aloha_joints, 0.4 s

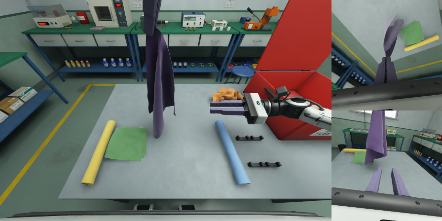R joints 59 75 -78 96 -16 51 -99, 478 -206 953, 26 93 -26, 96 -27 0, 30. L joints 140 1 -103 64 -63 105 -56, 478 38 1235, 31 23 -92, -89 40 -20, 2. Torso joints 333. Base. Head 0 48. Camera 149 0 1300, 67 0 -74, 0 -100 0
[2.448, 0.020, -1.806, 1.111, -1.100, 1.837, -0.976, 0.02, 1.038, 1.303, -1.364, 1.674, -0.279, 0.883, -1.731, 0.23, 0.333, 0.000, 0.000, 0.000, -0.002, 0.839]

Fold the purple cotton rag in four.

[2.448, 0.020, -1.805, 1.111, -1.100, 1.837, -0.977, 0.00, 1.038, 1.303, -1.364, 1.674, -0.279, 0.883, -1.731, 0.23, 0.333, 0.000, 0.000, 0.000, -0.003, 0.839]
